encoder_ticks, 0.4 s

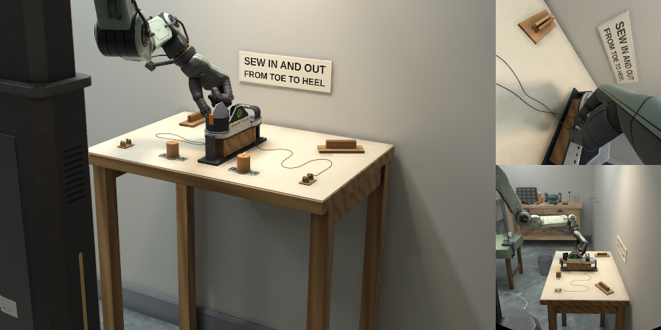R joints -26 17 72 -39 -84 29, 585 96 888, -27 -47 -84, 96 -24 -17, 2, tips 19 40 148, 21 71 150, 8 53 90, -13 48 80. Torso joints 817. Base. Camera -889 -976 1380, 79 52 -33, 55 -83 1
1755,2243,2869,1607,1095,2377,2,19,40,148,21,71,150,8,53,90,-13,48,80,817,0,0,2048

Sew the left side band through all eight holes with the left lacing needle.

1771,2211,2968,1655,1098,2341,6,19,40,148,20,78,151,8,53,89,-13,48,80,817,0,0,2048
